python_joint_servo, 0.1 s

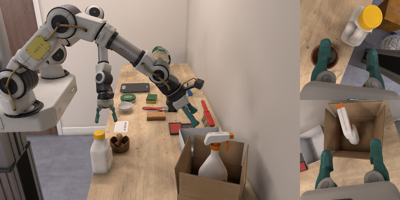R joints 7 39 1 86 1 18 -1, 645 -239 345, 59 -5 -81, -10 -99 -2, 72. L joints 47 56 45 141 -46 0 -48, 303 40 189, 6 -60 -80, -98 -17 6, 68. Torso joints 877. Camera 496 -1027 768, 1 91 -41, 100 -2 -2
right.servo_j([0.129, 0.680, 0.025, 1.509, 0.017, 0.322, -0.021])
right.gripper.move(0.072)
left.servo_j([0.817, 0.974, 0.792, 2.466, -0.800, -0.008, -0.842])
left.gripper.move(0.068)
torso.move(0.877)

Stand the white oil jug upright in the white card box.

left.servo_j([0.995, 1.141, 0.913, 2.467, -0.898, 0.120, -0.961])
left.gripper.move(0.071)
